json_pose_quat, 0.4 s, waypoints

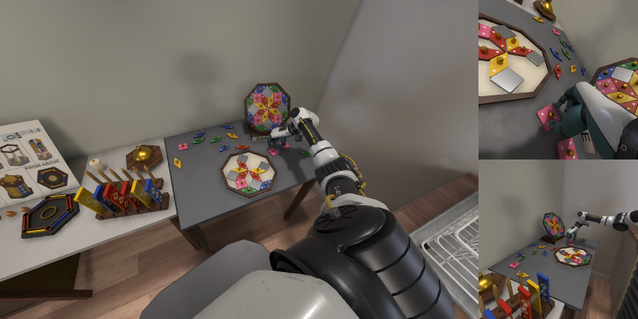R 473 -551 823, 2 2 -100, 82 57 3, 18, tips 15 24 124, 15 70 125, 6 44 74, -10 40 66, -21 39 59. Base. Camera 78 -50 1433, 53 -37 -76, -55 -84 2
{"arm": {"position": [0.473, -0.551, 0.823], "rotation": [0.006, 0.463, 0.886, 0.012], "gripper": 0.018, "thumb": [0.015, 0.024, 0.124], "index": [0.015, 0.070, 0.125], "middle": [0.006, 0.044, 0.074], "ring": [-0.010, 0.040, 0.066], "little": [-0.021, 0.039, 0.059]}, "base": [0.000, 0.000, 0.000]}

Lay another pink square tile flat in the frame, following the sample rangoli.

{"arm": {"position": [0.473, -0.551, 0.808], "gripper": 0.010, "thumb": [0.015, 0.030, 0.124], "index": [0.015, 0.064, 0.125], "middle": [0.006, 0.044, 0.075], "ring": [-0.010, 0.040, 0.065]}}
